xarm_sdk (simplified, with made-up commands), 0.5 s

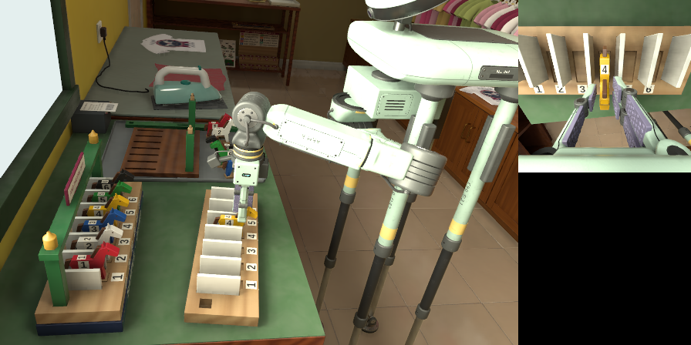R 571 236 943, 0 0 -100, -20 -98 0, 27. Base. Camera 756 1027 1524, -23 -83 -50, -97 20 10
arm.set_servo_cartesian([570.8, 235.9, 943.0, -179.8, 0.3, -11.5])
arm.set_gripper_position(188)
base.move(0.0, 0.0, 0.0)

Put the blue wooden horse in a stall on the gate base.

arm.set_servo_cartesian([564.7, 178.3, 1017.7, -179.8, 0.1, -8.0])
arm.set_gripper_position(210)
base.move(-0.1, 0.0, 0.0)
